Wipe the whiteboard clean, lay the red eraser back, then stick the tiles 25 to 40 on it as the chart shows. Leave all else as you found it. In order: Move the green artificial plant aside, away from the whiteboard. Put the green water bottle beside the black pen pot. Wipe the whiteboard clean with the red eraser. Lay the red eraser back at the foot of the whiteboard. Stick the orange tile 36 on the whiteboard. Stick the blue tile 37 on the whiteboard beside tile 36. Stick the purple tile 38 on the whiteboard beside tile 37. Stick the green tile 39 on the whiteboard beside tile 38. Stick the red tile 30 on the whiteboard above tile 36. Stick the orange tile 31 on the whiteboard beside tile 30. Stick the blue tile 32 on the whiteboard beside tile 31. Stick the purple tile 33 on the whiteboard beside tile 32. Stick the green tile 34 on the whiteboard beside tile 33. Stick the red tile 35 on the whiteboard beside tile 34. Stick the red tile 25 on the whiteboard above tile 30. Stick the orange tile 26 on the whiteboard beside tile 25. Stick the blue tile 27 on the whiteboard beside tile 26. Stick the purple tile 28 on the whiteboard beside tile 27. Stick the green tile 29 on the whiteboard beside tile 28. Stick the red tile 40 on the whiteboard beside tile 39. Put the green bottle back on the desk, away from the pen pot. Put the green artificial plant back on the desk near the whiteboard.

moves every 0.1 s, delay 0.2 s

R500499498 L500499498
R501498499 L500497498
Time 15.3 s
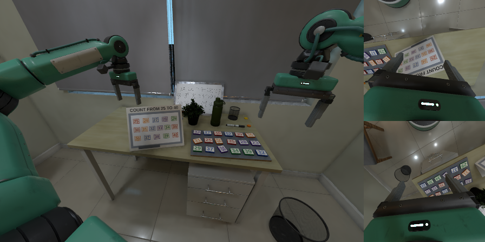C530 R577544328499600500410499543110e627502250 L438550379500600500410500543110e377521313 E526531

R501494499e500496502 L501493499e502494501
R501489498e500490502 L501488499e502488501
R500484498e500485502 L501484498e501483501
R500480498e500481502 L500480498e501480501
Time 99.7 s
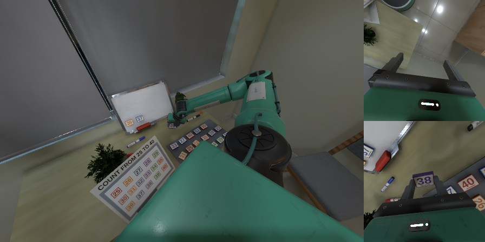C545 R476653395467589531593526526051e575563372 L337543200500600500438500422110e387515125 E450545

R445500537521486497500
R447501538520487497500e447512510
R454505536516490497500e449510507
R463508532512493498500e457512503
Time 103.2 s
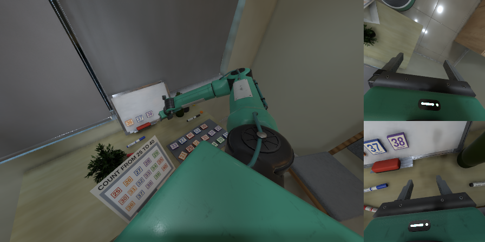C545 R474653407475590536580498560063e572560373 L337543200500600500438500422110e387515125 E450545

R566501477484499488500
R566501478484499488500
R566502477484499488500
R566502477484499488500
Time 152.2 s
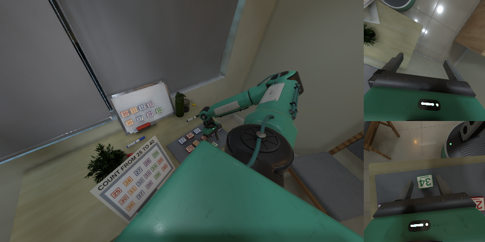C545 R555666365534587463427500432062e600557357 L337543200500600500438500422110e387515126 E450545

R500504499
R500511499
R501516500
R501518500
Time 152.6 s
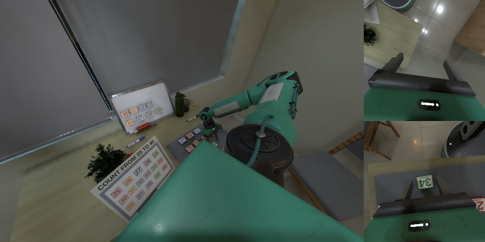C545 R555668365534587463427500432062e598557359 L337543200500600500438500422110e387515126 E450545

R501514499
R501507499
hold
hold
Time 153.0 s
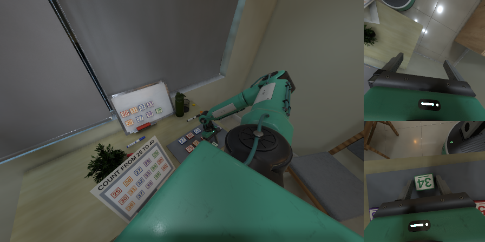C545 R555674365534586463426500432062e595559361 L337543200500600500438500422110e387515125 E450545

R500499500500500501480
hold
hold
hold
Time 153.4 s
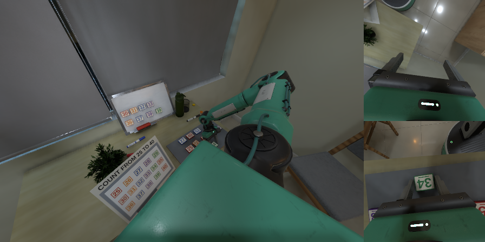C545 R555674365533587463426500432051e595559361 L337543200500600500438500422110e387515126 E450545

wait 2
R501493499
R499485500501500499500
R493474504503500501500
R484465511504500503500
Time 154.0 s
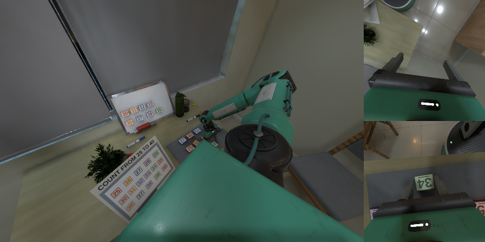C545 R555672365534587464427500432051e597558360 L337543200500600500438500422110e387515125 E450545

R471464522507501505500
R459468531510501507500
R452474536512501508500
R450479538513501509500
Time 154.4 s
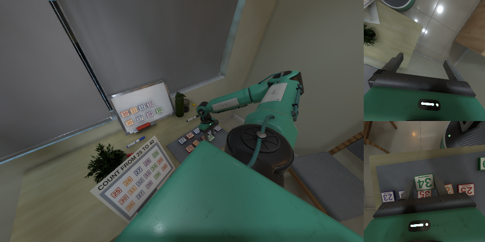C545 R543657374527593473426502433051e600557358 L337543200500600500438500422110e386515126 E450545

R449482538513501510500
R449483539513502511500
R449484539513502511500
R448486539514501510500
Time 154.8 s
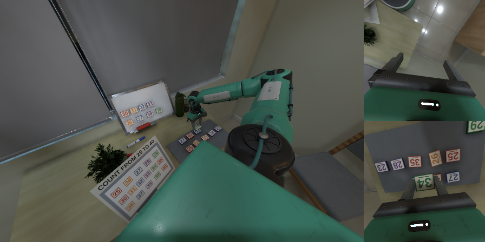C545 R520649391512599490424503435051e592557363 L337543200500600500438500422110e387515125 E450545

R448487540514501510500
R448488540513501510500e469498517
R448488540513501511500
R448487541513502511500
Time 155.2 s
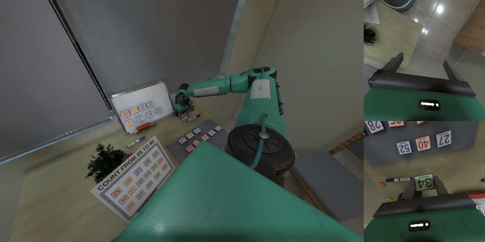C545 R497643408497600509422503437051e580557370 L337543200500600500438500422110e387515125 E450545

R448489541513502510500
R448490541513501510500
R449492541513501510500e461502511
R451494541512501510500e458502510
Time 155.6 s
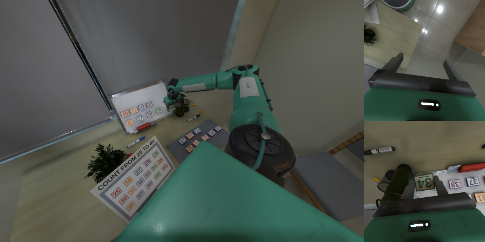C545 R473639425482595527420502440051e564558375 L337543200500600500438500422110e387515125 E450545

R457498539509501508500
R466504533507500505500
R478506524504500503500
R489506514
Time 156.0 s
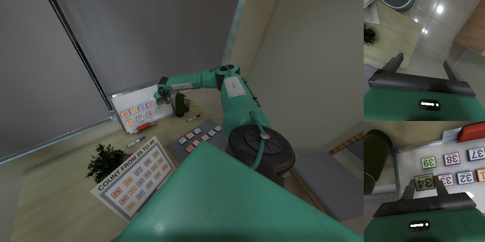C545 R454638441472588539420501441051e547560378 L337544200500600500438500422110e387515125 E450545

R497503506501500501500
hold
R502500500
hold
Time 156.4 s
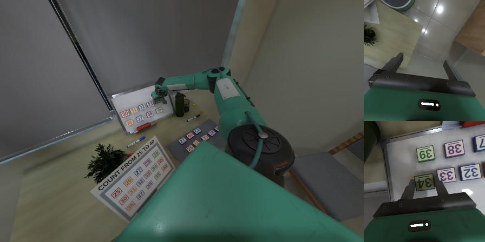C545 R451640445471587540419500441051e543562378 L337543199500600500438500422110e387515125 E450545

hold
R500501501500501499500
R500503503501502499500
R499504505
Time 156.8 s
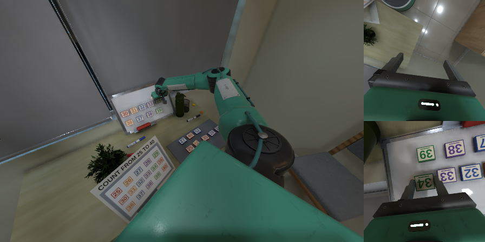C545 R451641446471587541419501441051e542562378 L337543200500600500438500422110e387515125 E450545

R498503505501501500500
R498502503
R500500501500500500510
R501499500500500500506
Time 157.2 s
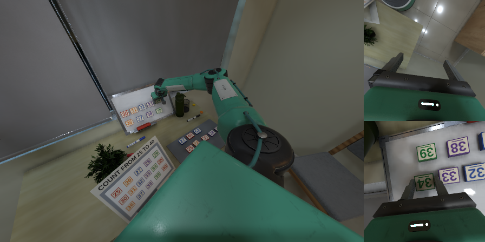C545 R450643448473586542418502443051e539563378 L337543200500600500438500422110e387515125 E450545

hold
hold
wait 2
R502497497
R504495495
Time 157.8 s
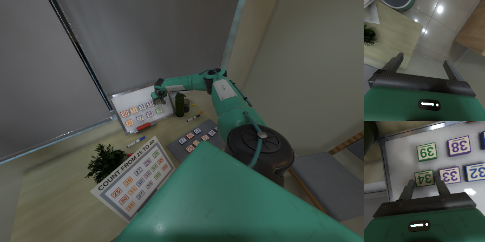C545 R450643448473587542418502443057e539564378 L337543200500600500438500422110e387515125 E450545

R507493493
R510492489499502500500
R518491479495508502500
R529491471490516503500
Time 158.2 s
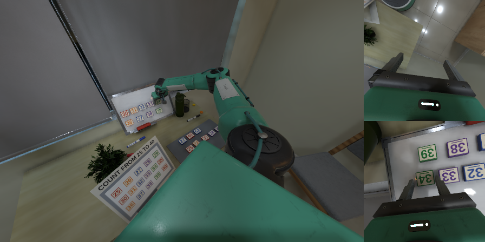C545 R452640445473587542417502444057e543562378 L337543199500600500438500422110e387515125 E450545

R538496467484526504500
R542501465480534505500
R543505467479537504500
R542507469480539502500e521498495
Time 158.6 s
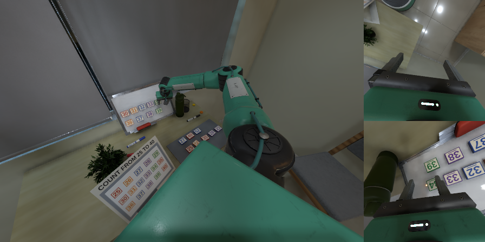C545 R467639432481593531403488478057e558560377 L337543200500600500438500422110e387515125 E450545

R540508469481540499500e518497495
R540507470482540497500e516499495
R540508471484541495500e515500495
R540508471485541493500e514500495
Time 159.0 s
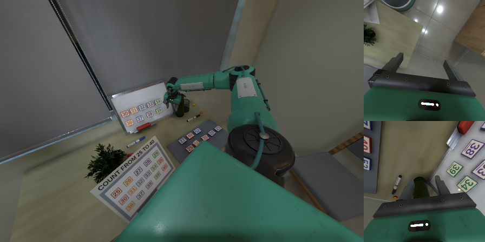C545 R485642420494599511408490539057e568559374 L337543200500600500438500422110e387515125 E450545

R539508472486541491500e513500495
R539508472488541489500
R539508472489541487500
R539509473490540485500
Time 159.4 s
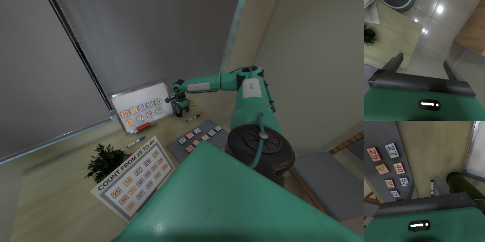C545 R502646408507599491449512585057e575559372 L337543200500600500438500422110e387515125 E450545

R538509473492539483500
R538509473494538481500
R538510473495537479500
R538511474495537477500
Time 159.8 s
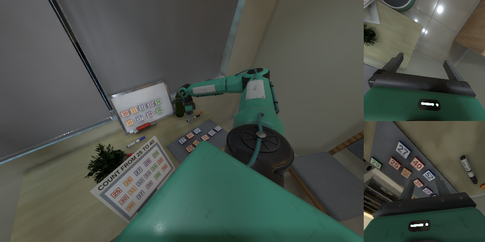C545 R518650397520593471510528596057e580560370 L337543200500600500438500422110e387515125 E450545

R537513474497536475500
R537515474498533474500
R533519477499529475500e496503502
R527521481500523479500
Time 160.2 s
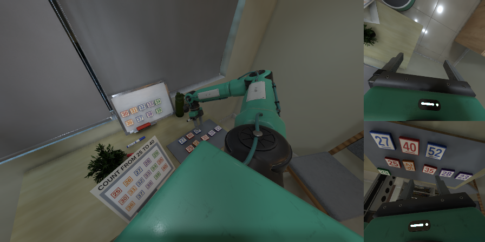C545 R535656386532582452566517573057e583561368 L337543200500600500438500422110e387515125 E450545

R516518489500514486500
R508515494500506493500
R502508498
hold
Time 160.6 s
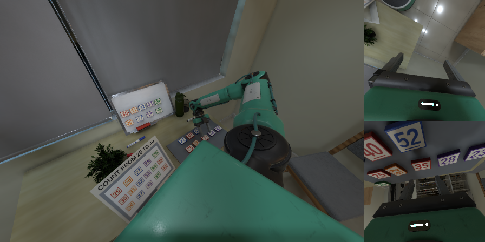C545 R543664381537574444583500555057e579563370 L337543200500600500438500422110e387515125 E450545

hold
R500502499500500501503
R499507499
R499512499
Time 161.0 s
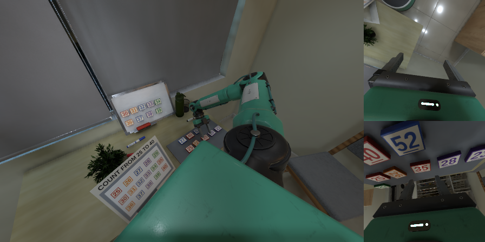C545 R543665381537574444583500555060e579564370 L337543200500600500438500422110e387515125 E450545

R499515498501500500500
R500515498
R500512499
R500507499
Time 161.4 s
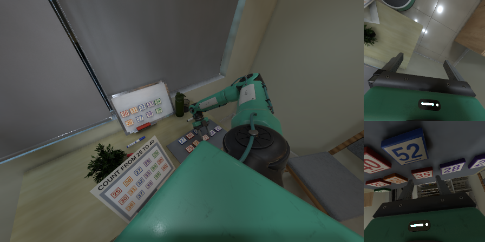C545 R542672380537575444584500555060e576566371 L337543200500600500438500422110e387515125 E450545

R500503499
hold
hold
R501499500500500500482
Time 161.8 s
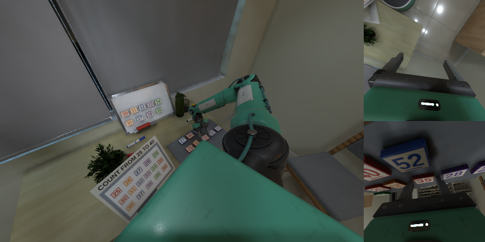C545 R542674380537575444584500555060e575567371 L337543200500600500438500422110e387515125 E450545

hold
hold
hold
hold
hold
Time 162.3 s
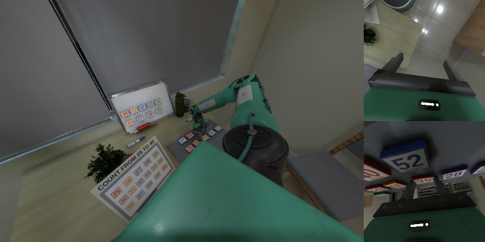C545 R542674380537575444584500555051e575567371 L337543200500600500438500422110e387515125 E450545

R500493499500499500500
R498485499500499501500
R489473502501500502500
R479464506503500504500
R465462512506500506500
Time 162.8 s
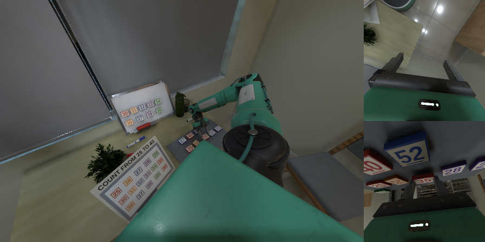C545 R540668381536575445583501556051e577565370 L337543200500600500438500422110e387515125 E450545

R453465517508501508500
R447468522510501509500e486493507
R446471525512500510500e482491509
R446473528513500510500
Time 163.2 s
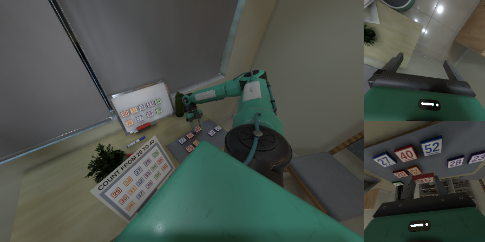C545 R521653388526585454583504555051e576561371 L337543200500600500438500422110e387515125 E450545

R446474530513500510500
R447475533514500510500
R449476536516500510500
R451478539517500511500
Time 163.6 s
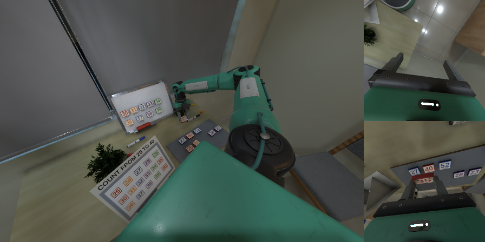C545 R497641401513595472582506556051e567558375 L337543200500600500438500422110e387515125 E450545

R452479544518500511500
R456483550519500511500e472495507
R462488555520499511500
R473498561520499510500
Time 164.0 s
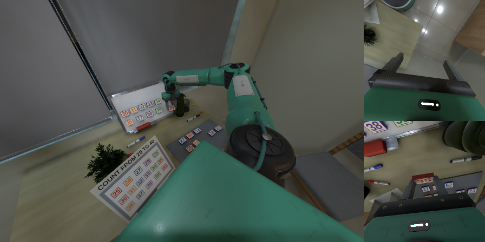C545 R476632420497600497581504558051e557556377 L337543200500600500438500422110e387515125 E450545

R483508563518500509500
R492516556514500507500
R497521546509500505500
R498518531505500502500
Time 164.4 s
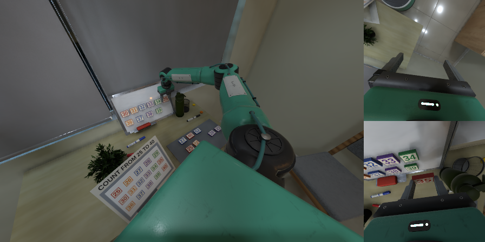C545 R466635445484596521581501559051e547559378 L337543200500600500438500422110e387515125 E450545

R497512517
R499505506
R501501501501500500500
hold
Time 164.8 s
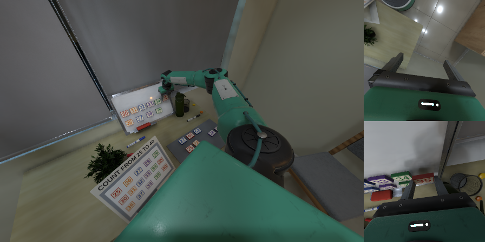C545 R464641454482595525581500559051e539564378 L337543199500600500438500422110e387515125 E450545

hold
hold
hold
R499500501
R498501504
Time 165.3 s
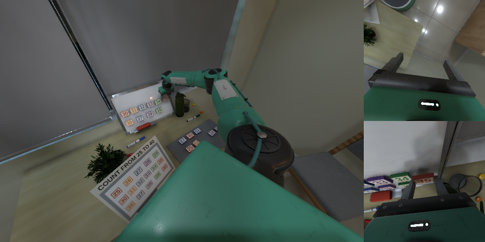C545 R464641455482595525581500559051e539564378 L337543199500600500438500422110e387515125 E450545

R497501505
R497502504
R498501503
R499500501500500500510
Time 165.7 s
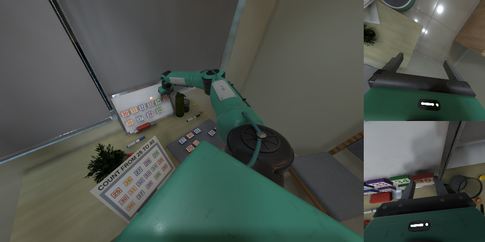C545 R463642457482595525581500559051e536565378 L337543200500600500438500422110e387515125 E450545

R500499499500500500506
R501499499
hold
hold
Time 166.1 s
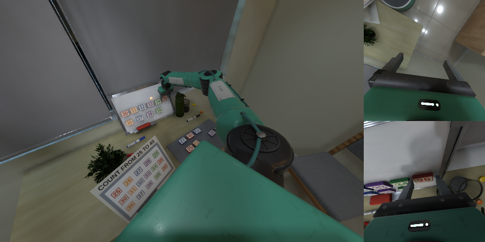C545 R463642457482595525581500559056e534565378 L337543199500600500438500422110e387515125 E450545

hold
R503497497
R505495495
R507493492
R508492487500498500500
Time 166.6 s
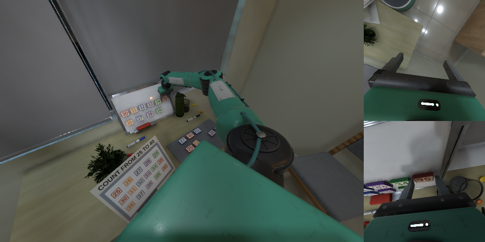C545 R463642457482595525581500559057e536565378 L337543199500600500438500422110e387515125 E450545

R509490474501489495500
R509490462501478490500e523486499
R510496456501467488500e521487499
R512502454500460486500e519493498
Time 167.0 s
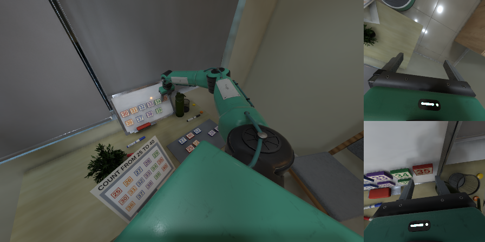C545 R466638449484596524573495568057e546560378 L337543199500600500438500422110e387515125 E450545

R515506453498457486500
R518508454496456487500
R522510455495456488500
R525510454495455490500
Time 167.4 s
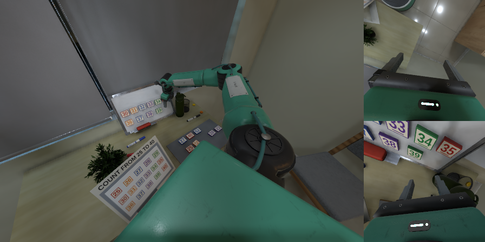C545 R472640429491598517521485597057e557558377 L337543200500600500438500422110e387515125 E450545

R527511453494455491500
R528511453493455492500
R529512453492455494500e522498493
R530512453491455495500
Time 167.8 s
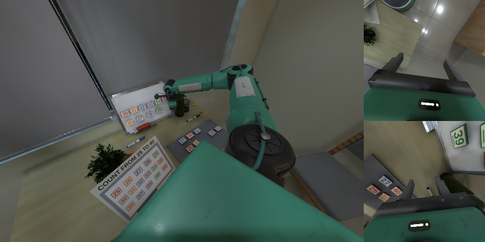C545 R483644410498600507454493589057e567558375 L337543200500600500438500422110e387515125 E450545

R531512452491455497500
R531512452490456498500
R531513452490456499500
R531513452489455499500
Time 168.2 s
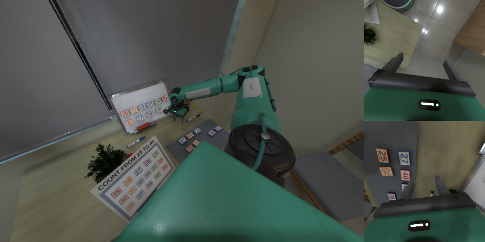C545 R496650390504600496409505540057e578558371 L337543200500600500438500422110e387515125 E450545

R530514451489456500500
R527516452489457501500
R522519457489461502500
R516520464490467502500e496501503
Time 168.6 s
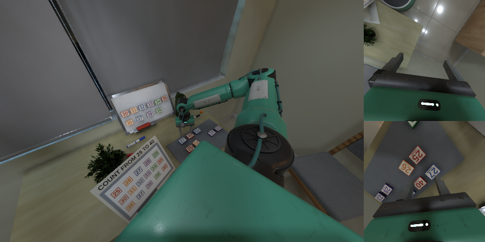C545 R509656369511598486404507474057e586559367 L337543200500600500438500422110e387515126 E450545

R509519476494479501500e491502505
R504515489497490500500
R502509496499497500500
hold
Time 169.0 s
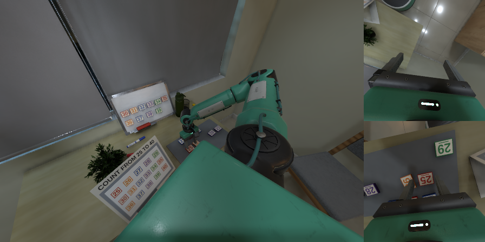C545 R515665357516597481422500437057e584560368 L337543200500600500438500422110e387515126 E450545

hold
hold
R501504500
R501511501
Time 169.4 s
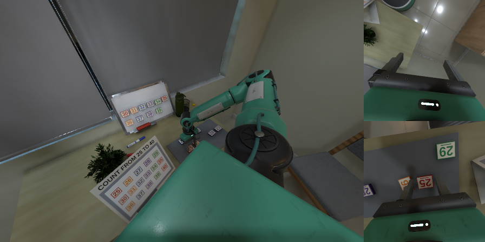C545 R516666356516597480423500436057e583561368 L337543200500600500438500422110e387515126 E450545

R500517501
R500518500500501500500
R501513499
R501507499
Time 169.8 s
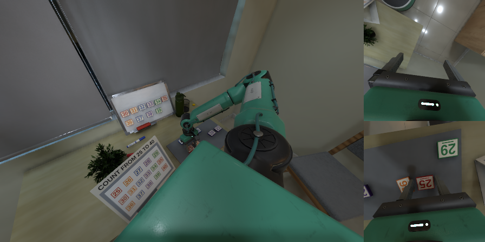C545 R516672356517597480423500436057e580563370 L337543200500600500438500422110e387515126 E450545

hold
hold
R501499500500500500485
hold
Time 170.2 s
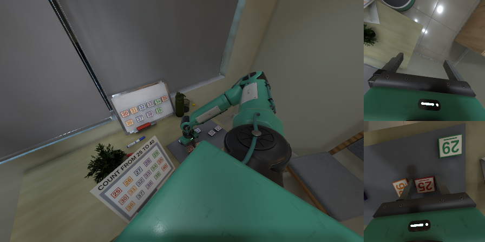C545 R516675356516597480423500437057e579563370 L337543200500600500438500422110e387515126 E450545

hold
hold
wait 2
R500492499
R498483500501499501500
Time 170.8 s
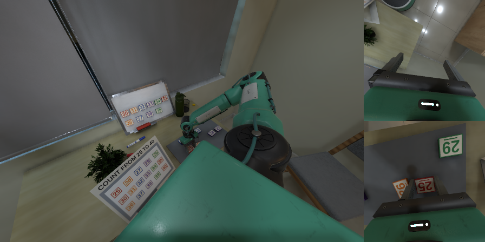C545 R516675357516597480423500437051e579563370 L337543200500600500438500422110e387515126 E450545

R490471503502499502500
R479462509504500503500
R464460515508501505500
R452464521511501507500
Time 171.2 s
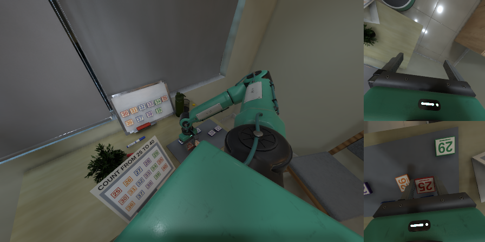C545 R511663358514598483423500436051e582561369 L337543200500600500438500422110e387515126 E450545

R445469525512500508500e473495513
R442472526512501509500e468494514
R440474526513501510500e464493514
R440476526513501510500
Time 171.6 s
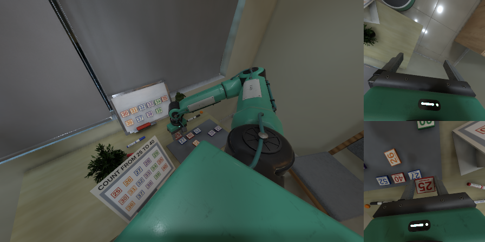C545 R487649368502600500422501437051e572559373 L337543200500600500438500422110e387515125 E450545

R440477527513500510500
R440479527513500510500
R440480527513501510500
R439480527513501510500
